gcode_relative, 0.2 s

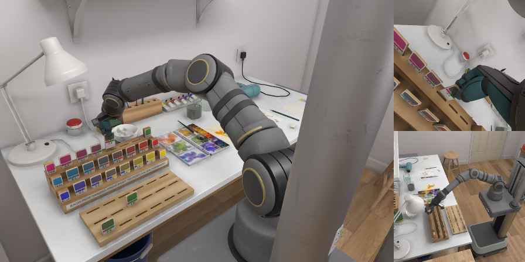R 686 26 137, 1 -9 -100, 100 2 1, 0, tips 12 33 104, 18 45 105, 4 45 106. Base. Camera -129 366 634, 64 -59 -49, -67 -75 2

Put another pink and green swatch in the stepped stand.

G91 G1 X-0.9 Y0.6 Z-5.3 A-0.3 B0.0 C-0.1 S0.0
